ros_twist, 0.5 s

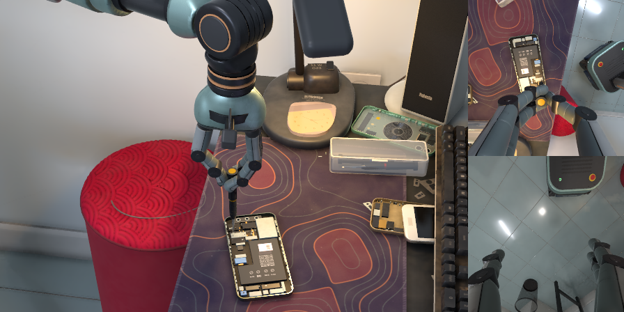R 433 -237 65, 0 0 -100, 0 100 0, 126, tips 0 -75 146, 12 74 147, -12 74 147. L 474 567 124, -1 -6 -100, -63 -77 5, 0, tips 0 5 145, 12 -5 146, -12 -4 146. Camera 1127 124 826, -63 44 -65, 58 81 -1

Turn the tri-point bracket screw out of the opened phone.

right_twist: {linear: {x: 0.000, y: 0.000, z: 0.000}, angular: {x: 0.00, y: 0.00, z: 0.00}}
right_gripper: {position: 0.126}
right_thumb: {thumb_x: 0.000, thumb_y: 0.000, thumb_z: 0.000}
right_index: {index_x: 0.000, index_y: 0.000, index_z: 0.000}
right_middle: {middle_x: 0.000, middle_y: 0.000, middle_z: 0.000}
left_twist: {linear: {x: -0.003, y: 0.014, z: 0.000}, angular: {x: -0.01, y: 0.00, z: -2.09}}
left_gripper: {position: 0.000}
left_thumb: {thumb_x: 0.000, thumb_y: 0.000, thumb_z: 0.000}
left_index: {index_x: 0.000, index_y: 0.000, index_z: 0.000}
left_middle: {middle_x: 0.000, middle_y: 0.000, middle_z: 0.000}
